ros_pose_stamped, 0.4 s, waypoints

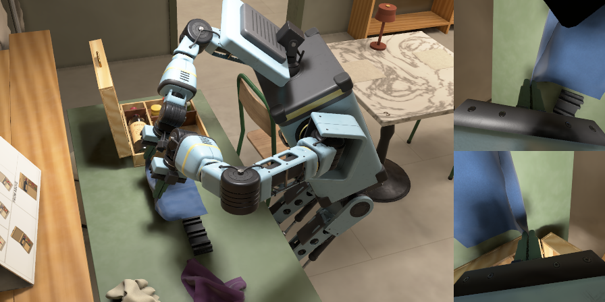R 571 -37 110, 42 -16 -89, 91 13 40, 2. L 547 163 115, 42 6 -91, -90 -13 -42, 2. Base. Camera 546 1307 1192, -14 -77 -62, -99 16 3
right_pose: {position: {x: 0.5706, y: -0.0374, z: 0.1105}, orientation: {x: 0.654, y: 0.720, z: 0.083, w: 0.216}}
right_gripper: {position: 0.0017}
left_pose: {position: {x: 0.5466, y: 0.1632, z: 0.1153}, orientation: {x: -0.739, y: 0.638, z: -0.141, w: 0.163}}
left_gripper: {position: 0.0018}
base: {forward: 0.0000, left: 0.0000, turn_left: 0.000}

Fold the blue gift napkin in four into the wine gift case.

right_pose: {position: {x: 0.5330, y: -0.0466, z: 0.1071}, orientation: {x: 0.652, y: 0.722, z: 0.094, w: 0.210}}
right_gripper: {position: 0.0000}
left_pose: {position: {x: 0.5072, y: 0.1565, z: 0.1116}, orientation: {x: -0.739, y: 0.638, z: -0.140, w: 0.163}}
left_gripper: {position: 0.0037}
base: {forward: 0.0000, left: 0.0001, turn_left: 0.000}
